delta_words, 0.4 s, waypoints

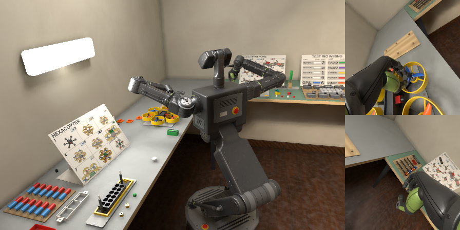R 422 581 1899, -1 100 1, -11 -1 99, 11, tips 17 29 106, 18 65 108, 6 44 74, -10 40 66, -21 39 59. L -41 705 1748, 1 100 6, -16 6 -99, 14, tips 13 -33 124, 24 -62 126, 6 -62 125, -10 -40 66, -21 -39 60. Base. Camera 1590, -3 39 92, 100 8 0

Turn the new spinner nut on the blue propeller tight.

R right 0 close 1t500500500i499500500m501500499r500500500l500500500 L right 8 down 2 near 12 tipaway 0 open 1t502501500i500500499m500500499r500500498l500500499 B500500500
